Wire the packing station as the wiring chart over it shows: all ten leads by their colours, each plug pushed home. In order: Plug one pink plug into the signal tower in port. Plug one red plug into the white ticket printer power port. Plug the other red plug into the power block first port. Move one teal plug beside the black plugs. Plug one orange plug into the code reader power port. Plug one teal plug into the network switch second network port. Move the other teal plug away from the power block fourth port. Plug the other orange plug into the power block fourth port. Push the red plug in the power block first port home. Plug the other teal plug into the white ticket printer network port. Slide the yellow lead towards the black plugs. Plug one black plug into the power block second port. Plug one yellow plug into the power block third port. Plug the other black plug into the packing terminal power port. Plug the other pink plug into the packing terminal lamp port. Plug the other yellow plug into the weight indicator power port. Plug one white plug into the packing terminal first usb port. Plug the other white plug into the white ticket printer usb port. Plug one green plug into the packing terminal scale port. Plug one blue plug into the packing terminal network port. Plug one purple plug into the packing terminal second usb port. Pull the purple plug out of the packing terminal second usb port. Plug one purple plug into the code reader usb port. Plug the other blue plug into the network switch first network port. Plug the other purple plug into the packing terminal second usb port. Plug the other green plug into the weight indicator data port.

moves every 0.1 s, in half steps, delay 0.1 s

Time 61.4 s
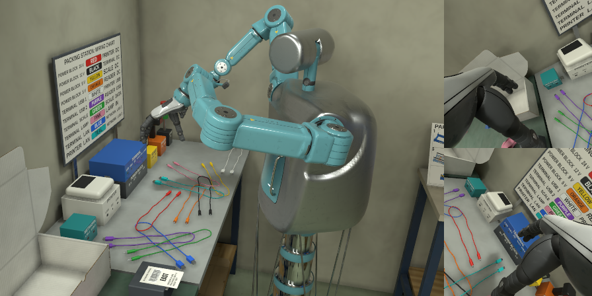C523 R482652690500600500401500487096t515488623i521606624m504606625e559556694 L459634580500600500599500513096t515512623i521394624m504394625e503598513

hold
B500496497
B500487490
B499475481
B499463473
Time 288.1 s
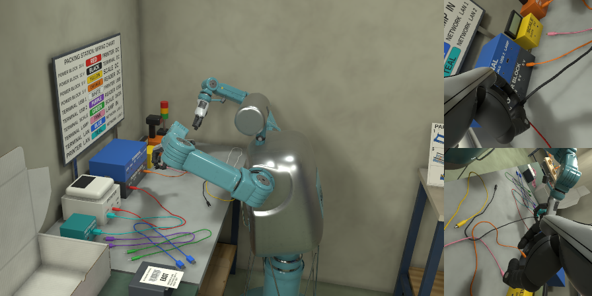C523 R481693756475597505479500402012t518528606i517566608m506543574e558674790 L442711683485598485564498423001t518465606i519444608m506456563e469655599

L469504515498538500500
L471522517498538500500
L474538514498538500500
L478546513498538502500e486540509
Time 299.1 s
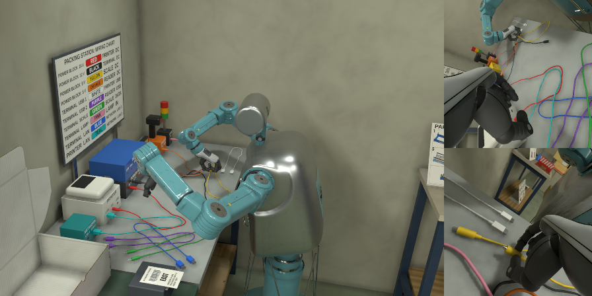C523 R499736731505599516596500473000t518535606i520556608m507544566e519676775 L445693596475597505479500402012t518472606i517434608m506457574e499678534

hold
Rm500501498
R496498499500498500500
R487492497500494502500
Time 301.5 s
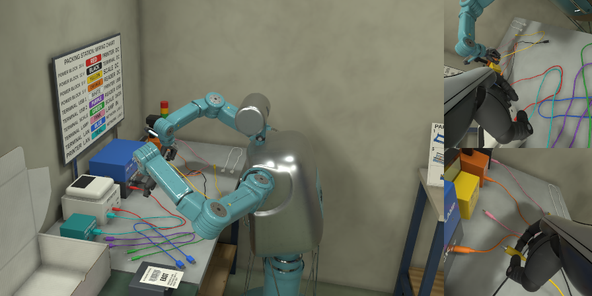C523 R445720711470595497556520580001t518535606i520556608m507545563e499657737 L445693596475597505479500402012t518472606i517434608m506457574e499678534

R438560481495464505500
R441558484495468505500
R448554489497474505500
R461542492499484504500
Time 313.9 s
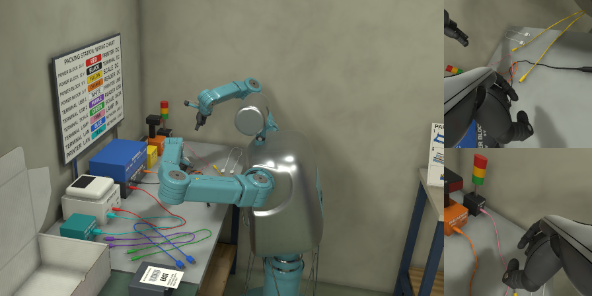C523 R482693757475597505522500598013t518527606i518567608m507543574e543648776 L466717671481598506467500406013t518473606i517434608m506457574e468673572

L529532604502504498500e480502601
L527534605502504498500e487506605
L527536603500504498500e493510606
L525544593500504500500e499520595
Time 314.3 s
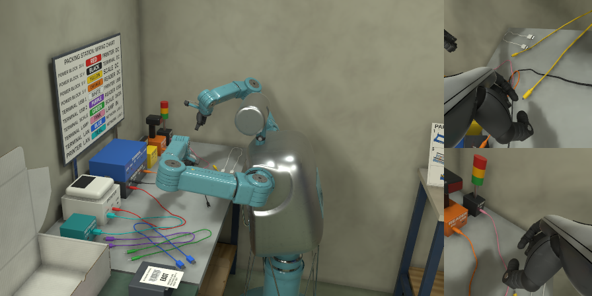C523 R482693756475597506522500598013t518527606i518567608m507543574e543648776 L473724693483598506463500407013t518473606i517434608m506457574e464673594

L520550580502504500500e503526579
L512548555
L505540530502502500500
L500524510
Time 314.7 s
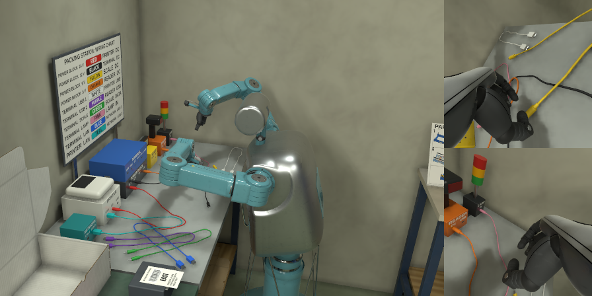C523 R482693756475597506522500598013t518527606i518567608m507543574e542648776 L477735708484599507461500408013t518473606i517434608m506457574e464680613

L498508502
hold
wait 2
L500500500
L500508500
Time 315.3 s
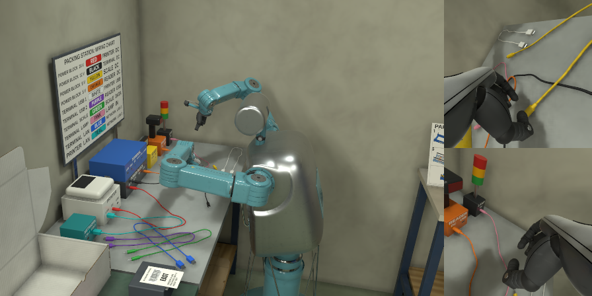C523 R482693756475597506522500598013t518527606i518567608m507543574e543648776 L477736708484598507461501408013t518473606i517434608m506457574e464680613

L500524498498498500500
L498534498
L500532498
L500522500
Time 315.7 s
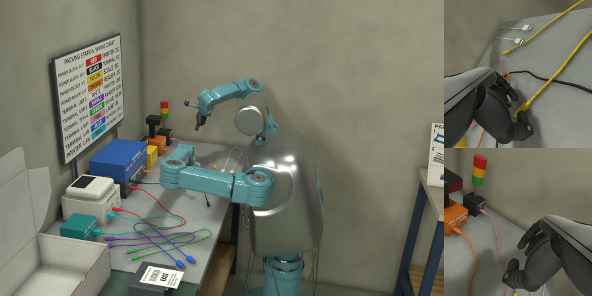C523 R482693756475597506522500598013t518527606i518567608m507543574e543648776 L476741708484598506461500408013t518473606i517434608m506457574e464682613

L500512500
L498506500
hold
hold
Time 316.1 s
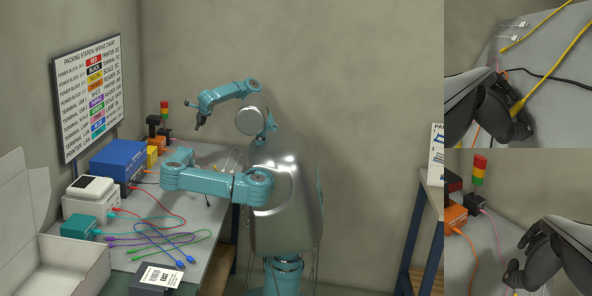C523 R482693756475597506522500598013t518527606i518567608m507543574e543648776 L476743708484598507461500408013t518473606i517434607m506457574e464684613

Lt500498500i500501500
Lt500495500i501505500
hold
Li500505500
Lt500498500i500505500
Lt500498500
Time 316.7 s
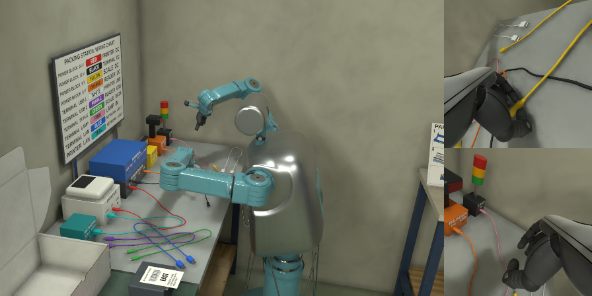C523 R482693756475597506522500598013t518527606i518567608m507543574e543648776 L476743708484598506461500408006t518469606i518439607m506457574e464684613

Lt500498500i501505500
Lt500497500i501505500
Lt500500499i500501500
Lt500497498i500502498m500500499
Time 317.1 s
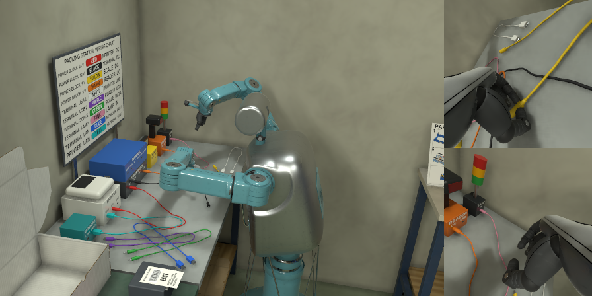C523 R482693756475597506522500598013t518527606i518567608m507543574e543648776 L476743708484598507461500408002t518467607i519443608m506457574e464684613

Lt501495497i501504497m500500497
Lt501494497i501505497
Lt501493497i501507497m500500497
L502496500m500500497
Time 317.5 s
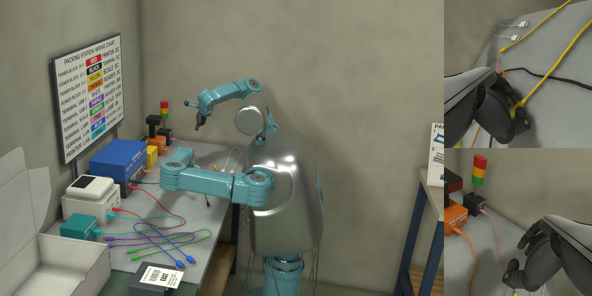C523 R482693756475597506522500598013t518527606i518567608m507543574e542648776 L476743708484598506461500408001t518466605i519443607m506457571e464684613

L500488500m500500497
L500472500m500500497
L500460500m500500497e502472498
L500468500
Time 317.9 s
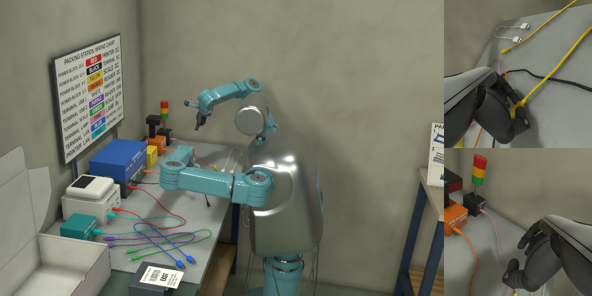C523 R482693756475597506522500598013t518527606i518567608m507543574e543648776 L477740708484598507461500408000t518465606i519444608m507457568e464683613

L500486500m500500497
hold
hold
Lm500499498
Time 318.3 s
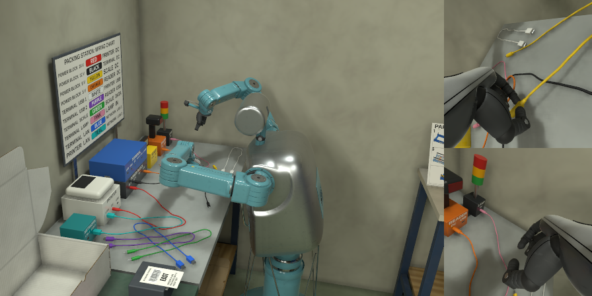C523 R482693756475597506522500598013t518527606i518567608m507543574e542648776 L477736708484598506461500408000t518465606i519444608m507456564e464680613

hold
hold
L494490499
L484476500500498502500
L467452499500496502500
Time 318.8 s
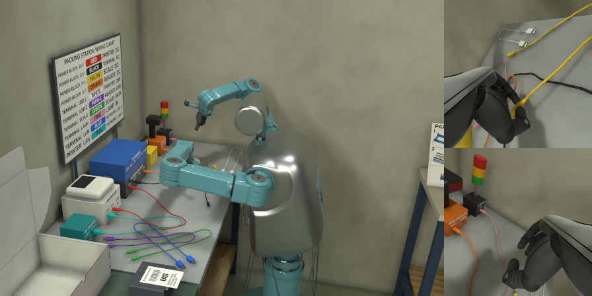C523 R482693756475597506522500598013t518527606i518567608m507543574e542648776 L476735708484598506462500408001t518465606i519444608m507456563e464680613

L452428498500494502500
L442414499500494502500
L438410499501494504500e508460498
L430422499501492504500
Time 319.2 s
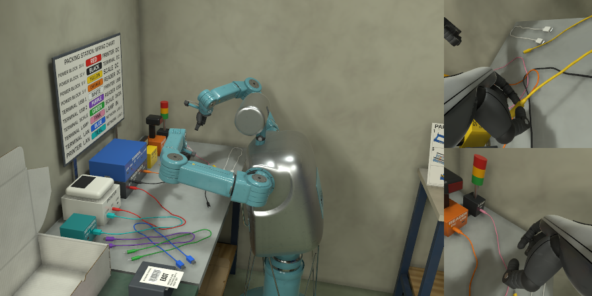C523 R482693756475597506522500598013t518527606i518567608m507543574e543648776 L465720707482598506465500406001t518465606i519444608m507456563e464675611

L421442497501492504500
L415482496500492502500
L413522497501492504500
L420556497501492504500
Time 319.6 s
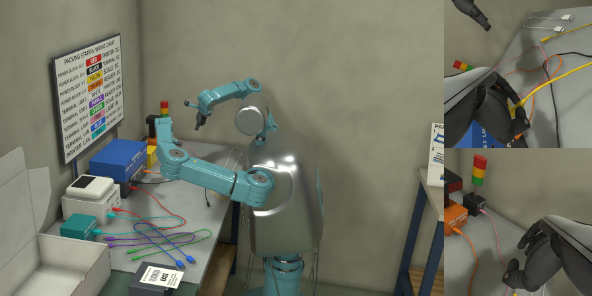C523 R482693756474597506522500598013t518527606i518567608m507543574e542648776 L448711707480598506471500404001t518465606i519444608m507456563e465672613

L428578498501492504500e496544511
L436588500501494504500e499546513
L438586499501494504500
L451570501
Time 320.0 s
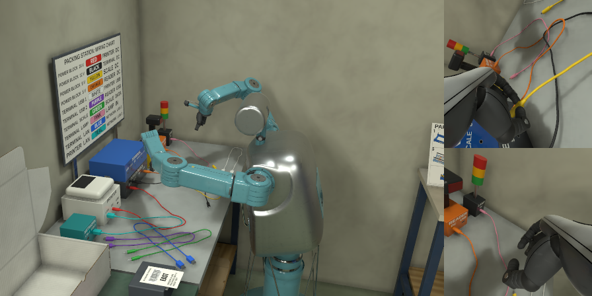C523 R482693756474597506522500598013t518527606i518567608m507543574e543648776 L433727707478597505475500403001t518465606i519444608m507456563e465681616

L466550502500498502500
L482526502500498502500
hold
hold
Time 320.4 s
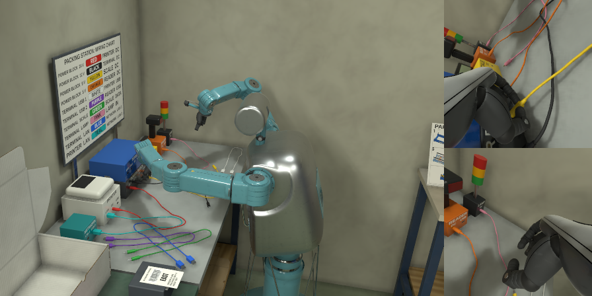C523 R482693756475597506522500598013t518527606i518567608m507543574e543648776 L427736707477597505477500403001t518465606i519444608m507456563e465688620

L500500500
hold
L496502501
L490506500t500494498i501507496m500499500
L490506500
L492504502
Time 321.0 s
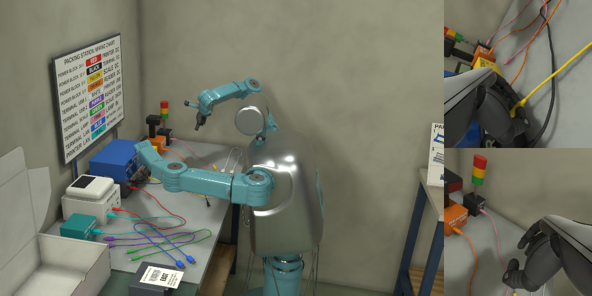C523 R482693756475597506522500598013t518527606i518567608m507543574e543648776 L426737707476597505477500403001t518465606i519444608m507455563e466689621

L495500503
L494498501
L494498501501500504500
L492496502504500507500
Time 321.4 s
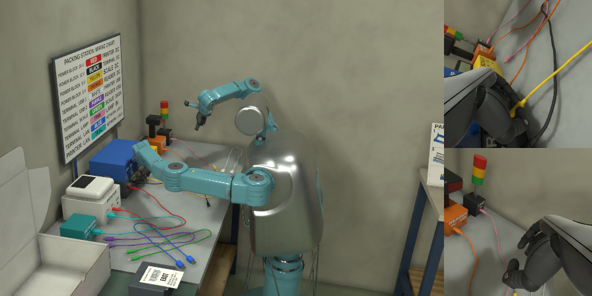C523 R482693756475597506522500598013t518527606i518567608m507543574e543648776 L425737707477597505477500403001t518465606i519444608m507455563e466689623

hold
L496496499501500504500
L496498499
hold
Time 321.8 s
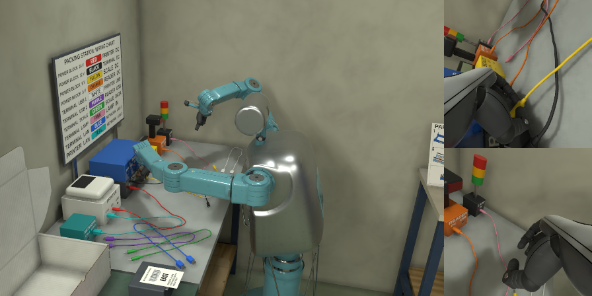C523 R482693756474597506522500598013t518527606i518567608m507543574e543648776 L424737708473596507477500403001t518466606i519444608m507455563e466689621

Li502508495
L494498499501500504500t501487494i503513491m500501501
L490498500502502510500t502480489i504519486
L487498499503504512500t502479488i504520485
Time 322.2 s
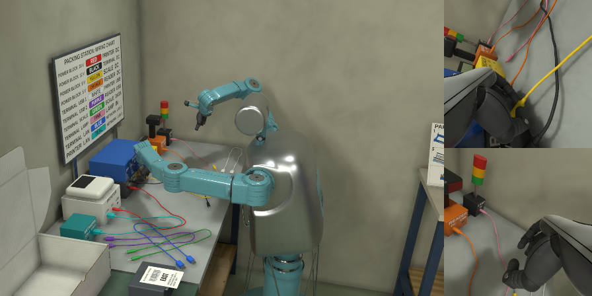C523 R482693756474597506522500598013t518527606i518567608m507543574e543648776 L423737708470595507476500403000t519465606i519444608m507455563e465689621

L483496498503506514500i505521485
L483496498505506513500
L481494498505504513500i505521484m500499499
L479494497502504510500i505521484
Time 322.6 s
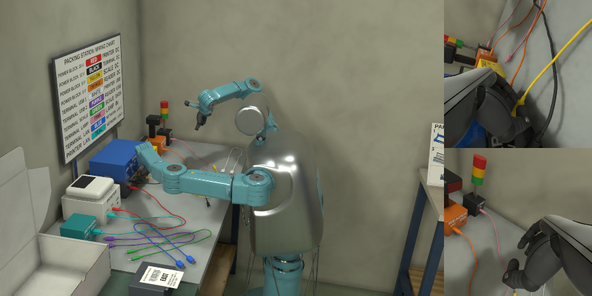C523 R482693756474597506522500598013t518527606i518567608m507543574e543648776 L423737708464593511472500404000t520464606i518444608m507456563e465690619

L475494497501504506500
L479496497502504502500t500479486i505521485
hold
hold
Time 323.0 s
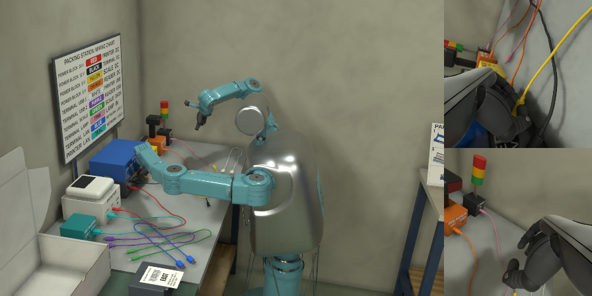C523 R482693756474596506522500598013t518527606i518567608m507543574e543648776 L421736708462591513468500405000t521464606i519443608m507455563e465691619

R499506486500504498500 L487498499t499481488i504519487
R501512469499510496500 L490500500t500491495i502509495
R504522444498518492500 L494500499t500501500i500501500
R510530424496526491500 L498498498i500499500
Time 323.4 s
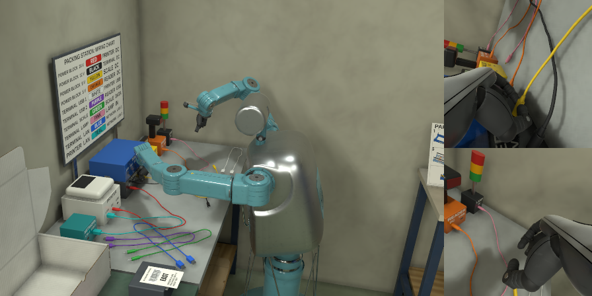C523 R483694752476597507527500596013t518527606i518567608m507543574e540647774 L421736708461591513468500405000t522464606i519443608m507455563e465691619

R512536409495532489500e430474436 L500490498t499502500i499498500
R513538403495534489500e429476428 L503476497t499502500i499498500e497478495
R515538400493534487500e431486427 L510454498t499504500i499497500
R515538400491534488500e436496432 L514442497t498506500i499492499m500501505
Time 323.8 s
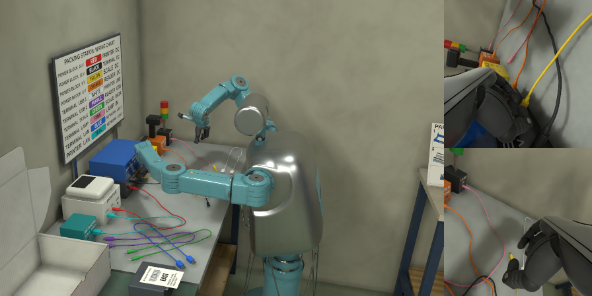C523 R486702733486599508548499588013t518527606i518567608m507543574e526642762 L421733708461591513469500405004t521467606i518441608m507455563e464689618

R515538400492534490500e440504433 L512448489t497504500m500502507
R513538401490534490500e446508432 L507456478500498498500m500502507
R515538400490534490500e451512435 L506446464i500499500m500500506
R515538400488534490500e453518437 L511432450497498497500t499501500m500500505
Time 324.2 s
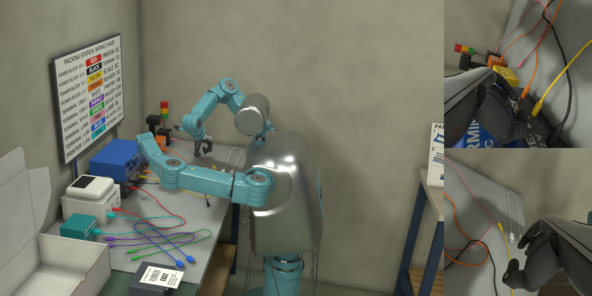C523 R490711709496600505570500571013t518527606i518567608m507543574e510643743 L424720703461591513470500405011t518471606i517434607m507457571e464680611

R515538400488534490500e459522444 L514428433497498497500
R513540401488534492500e462526447 L516438423499498494500
R512538399486534493500e464530451 L516456408499498494500
R512538399486534493500e469530454 L519470400499498496500
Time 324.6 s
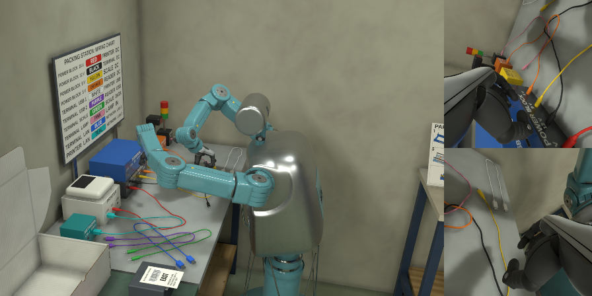C523 R493719691502600498584499554013t518527606i518567608m507543574e504646734 L427708690463592511471500404012t518472606i518434607m507457574e463674601

R513540403487534495500e472532455 L521480393499498496500
R512544407487534495500e477530460 L521484391499498494500
R510548418485532497500e478536474 L521486391497498495500
R508552435487526499500e473554490 L521486393497498495500
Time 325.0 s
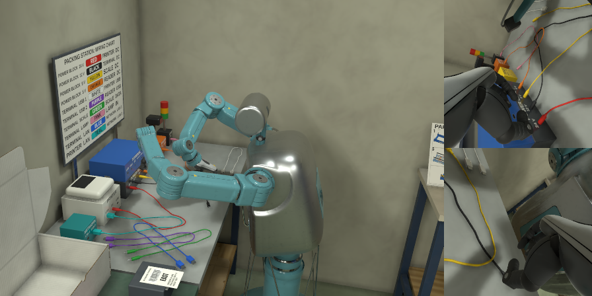C523 R496727670505599489595499532013t518527606i518567608m507543574e498653724 L431704667465593510473500404012t518472606i518434607m507457574e466672579

R505546458492518500500e474562504 L521484393499498494500
R501536477494510499500e482550510 L521486391499498494500
R500518490e491528506 L520482389499498494500
R502506498498502500500e497510505 L521484391497496495500
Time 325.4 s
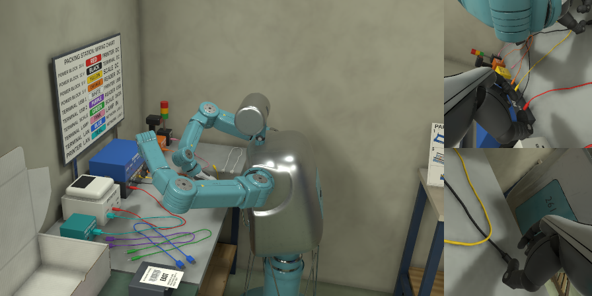C523 R497736662504599483598500521013t518527606i518567608m507543574e492665723 L436700641468594509475501403012t518472606i518434607m507457574e476674556

R498500500 L519484391497496495500
L521486391499498494500
L521486391499498494500
L521486391
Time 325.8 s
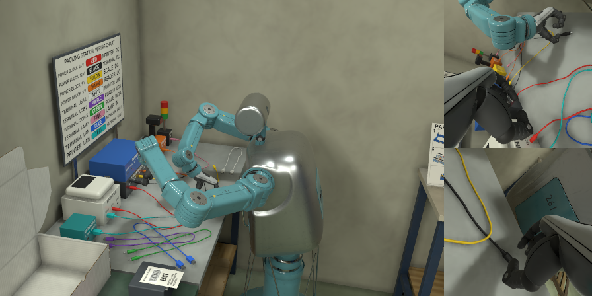C523 R497736662503598483598500521013t518527606i518567608m507543574e492665723 L440697621471595508477501403012t518472606i518434607m507457574e485676545

L518484396497498495500
L517486404e546504465
L512490426499498496500e536502476
L509494451e523502485
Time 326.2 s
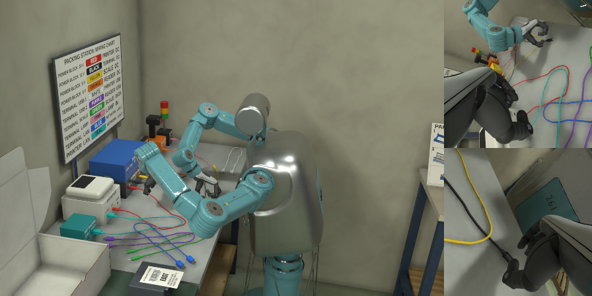C523 R497736662503598483598500521013t518527606i518567608m507543574e492665723 L445693599473596506478500402012t518472606i518434607m507457574e498679534

L503498477
hold
L500500500
hold
R500502500
R504516499500504500500
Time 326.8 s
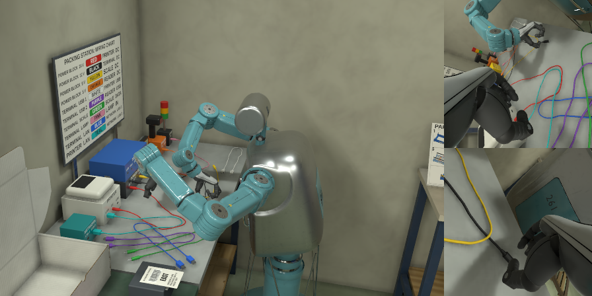C523 R497736662503598483598500521013t518527606i518567608m507543574e492665723 L445693596474596506478500402012t518472606i518434607m507457574e499679533

R506530499500508500500
R504532501
R502524502
R500514500
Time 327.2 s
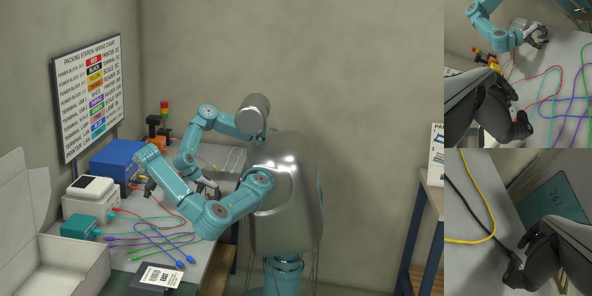C523 R497741662503599483598500517013t518527606i518567608m507543574e492667723 L445693596474596506478500402012t518472606i518434607m507457574e499679533

R500508500
hold
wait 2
Rt500505500i501495500
hold
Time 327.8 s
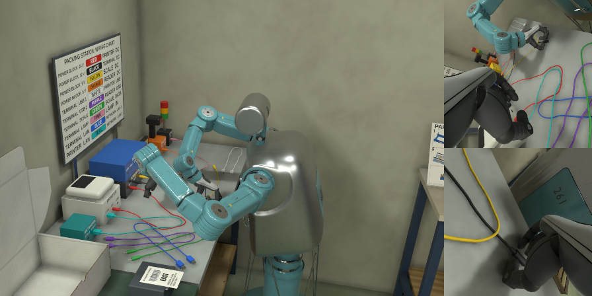C523 R497743662503598483598500517013t518527606i518566608m507543574e491668723 L445693596474596506478500402012t518472606i518434607m507457574e499679533

Ri500495500
Ri500495500
Rt500501500i500495500
Rt500502500i501495500
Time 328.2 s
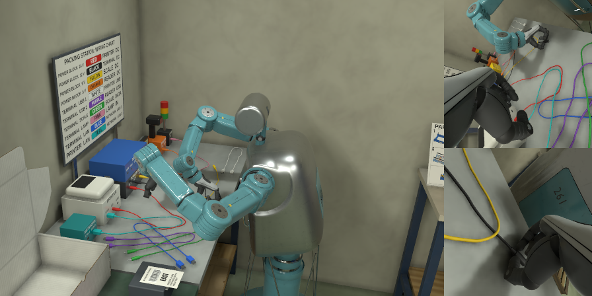C523 R497743662503599483598500517004t518532606i518560608m507543574e491668723 L445693596474596506478500402012t518472606i518434607m507457574e499679533

Rt500503500i501495500
Rt500500499i500499500
Rt500502498i500498498m500500498
Rt501505497i501495497m500500497
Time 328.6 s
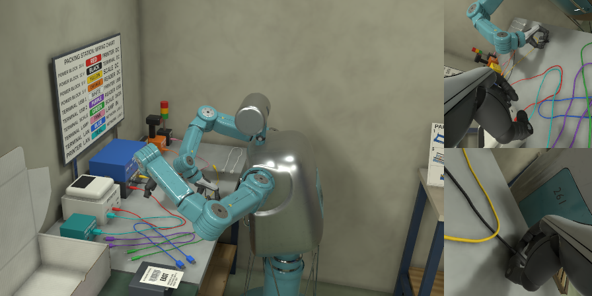C523 R497743662503599483598500517003t518532606i519557608m507543574e491668723 L445693596474596506478500402012t518472606i518434607m507457574e499679533

R500498498t501507497m500500497
R500490498i501493497m500500497
R500478500t500506498m500500497
R500462502m500500497
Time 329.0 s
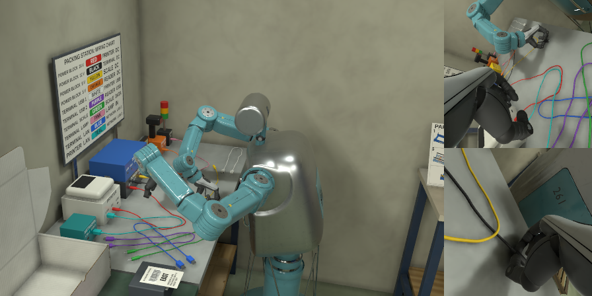C523 R497742661503598483598500517000t518534606i519556608m507543570e492667723 L445693596474596506478500402012t518472606i518434607m507457574e499679533

R500464500m500500497
R500480500
R500496500m500500497
hold
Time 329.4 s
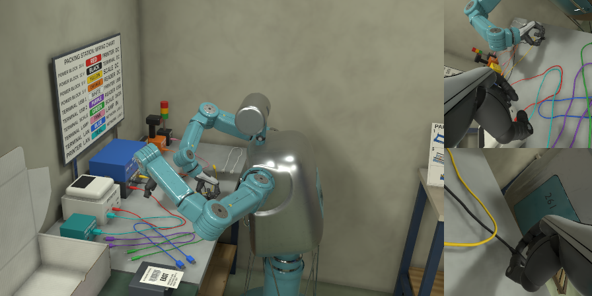C523 R497736662503598483598500517001t518534606i519556608m507544567e493665724 L445693596474596506478500402012t518472606i518434607m507457574e499679533

Rm500500497
R498496500500504500500
R492490502500510500500
R485480505500518500500m500501499
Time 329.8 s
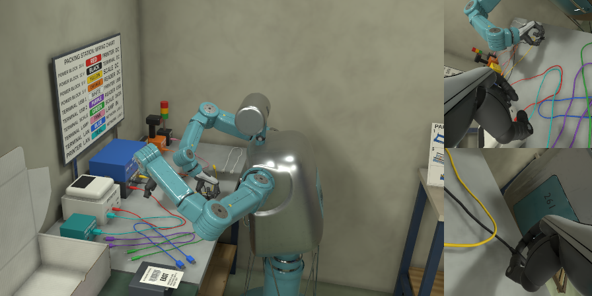C523 R497736662503598483599500515001t518534606i519556608m507544564e493665724 L445693596474596506478500402012t518472606i518434607m507457574e499679533

R476472512502528500500
R465472516502534500500
R457476520500538500500
R451480521500540500500
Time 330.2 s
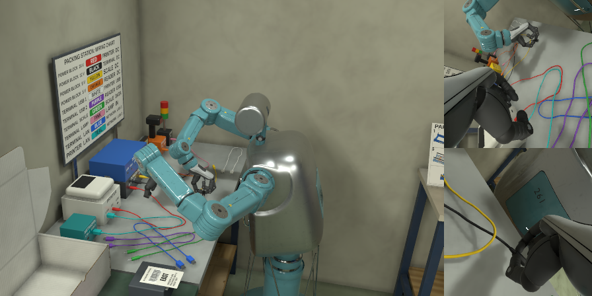C523 R491730664499599484600500495001t518534606i519556608m507544563e494662729 L445693596474596506478500402012t518472606i518434607m507457574e499679533

R449484522502540500500
R450486523502540500500
R448486524500540500500
R448486524500540500500e511490522
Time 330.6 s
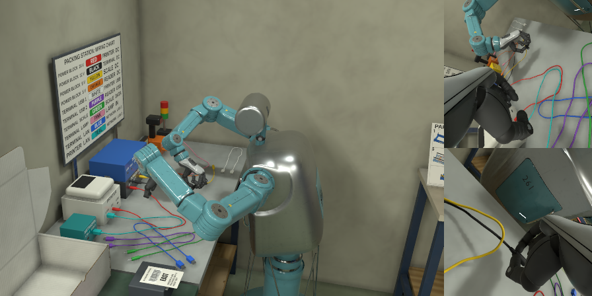C523 R480727669495599485594500465001t518534606i519556608m507545563e496661736 L445693596474596506478500402012t518472606i518434607m507457574e499679533

R448488522502540500500
R449486522502540500500 L500500498
R448486524500540500500
R448486524500540502500
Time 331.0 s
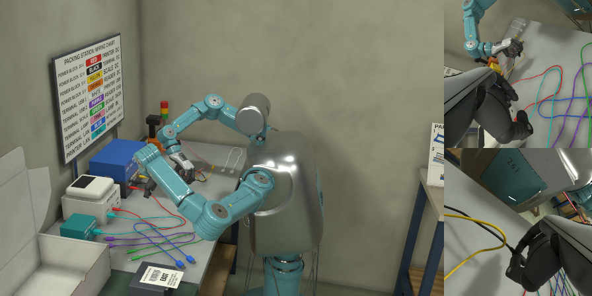C523 R469724674491599488580500439001t518534606i519556608m507545563e498660740 L445693595474596506478500402012t518472606i518434607m507457574e499679533

R448486524502540500500
R449486522502540500500
R448486522500540500500
R448486524500540500500
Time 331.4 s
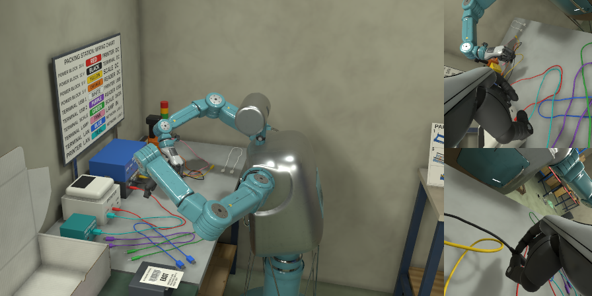C523 R458721679489599492558500419001t518534606i519556608m507545563e500659743 L445693595474596506478500402012t518472606i518434607m507457574e499679533

R448486524500540500500
R450486523500540500500
R450486523500540500500
R448486524500540500500
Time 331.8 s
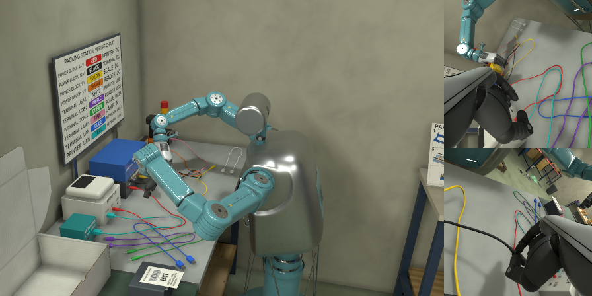C523 R447718684488599496532500405001t518534606i519556608m507545563e501658745 L445693595474596506478500402012t518472606i518434607m507457574e499679533

R448486524502540500500
R450486523502540500500
R449486522500540500500
R449490522500538500500
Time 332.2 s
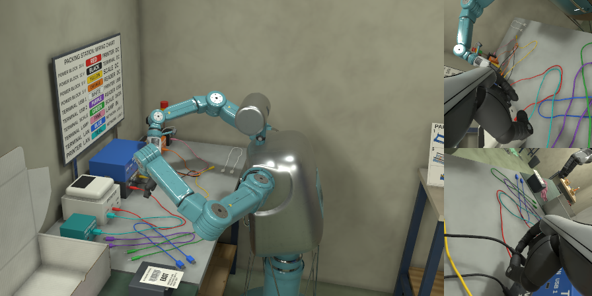C523 R436715690488599500503500400001t518534606i519556608m507545563e501657744 L445693595474596506478500402012t518472606i518434607m507457574e499679533

R451496521500534500500
R457504518500526500500i502492496
R468512511500514500500
R481512506500506502500
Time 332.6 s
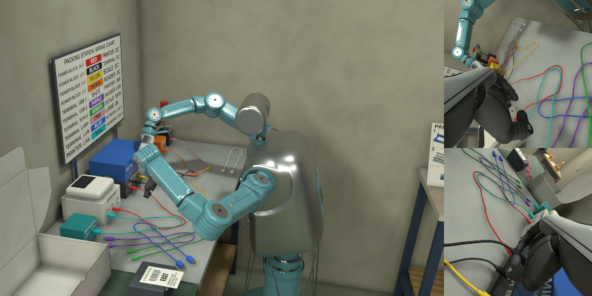C523 R426715694488599502481500402001t518534606i519556608m507545563e500658741 L445693595474596506478500402012t518472606i518434607m507457574e499679533

hold
hold
R500500500
hold
hold
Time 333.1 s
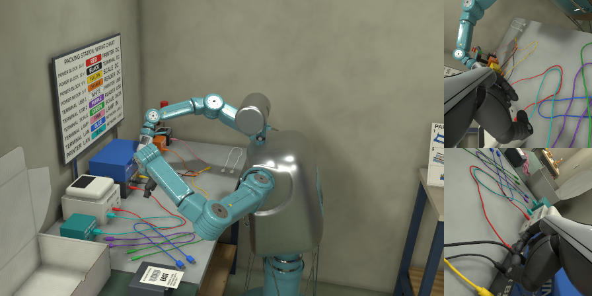C523 R425716694488599503480500402001t518534606i520556608m507545563e499659741 L445693595474596506478500402012t518472606i518434607m507457574e499679533

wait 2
R498500500
R495502503e497512503
R489504507500502498500e492520500
R489504507e492520500
